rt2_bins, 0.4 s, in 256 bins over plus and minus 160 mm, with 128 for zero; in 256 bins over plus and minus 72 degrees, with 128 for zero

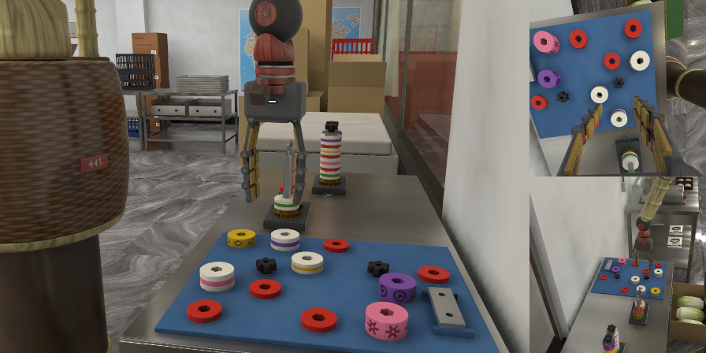R 544 91 142, -1 1 -100, -96 -28 0, 63. Base. Camera 935 -570 361, -51 82 -25, 85 53 0

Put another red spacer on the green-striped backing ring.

0 152 71 97 128 128 125 133 128 128 128
